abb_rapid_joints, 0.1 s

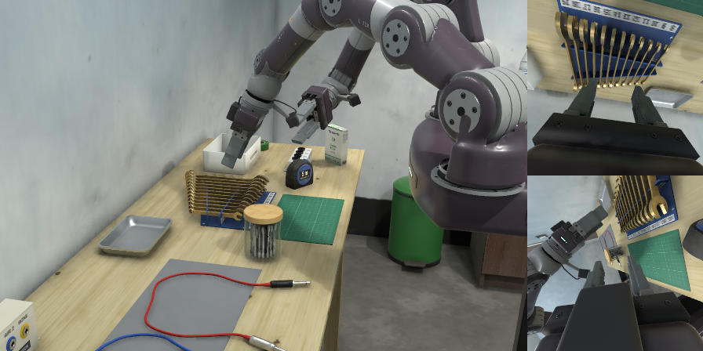R joints 48 23 66 57 -123 -82 118, 409 -299 162, 36 84 -40, -14 -38 -92, 42. L joints -43 58 3 68 -26 36 63, 530 -170 128, 39 0 -92, -1 100 0, 60. Torso joints 708. Base. Camera 184 1061 540, 21 -92 -34, -97 -22 1
T_ROB_R: MoveAbsJ [48.0,23.4,66.5,57.4,-122.9,-82.4,118.2], vmax, fine, tool0;
T_ROB_R: g_MoveTo 41.9;
T_ROB_L: MoveAbsJ [-43.0,58.5,2.9,67.9,-26.2,36.3,62.8], vmax, fine, tool0;
T_ROB_L: g_MoveTo 59.9;
Set_torso [707.9];
Set_base [0.0,0.0,0.0];

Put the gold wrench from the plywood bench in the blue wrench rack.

Stop;
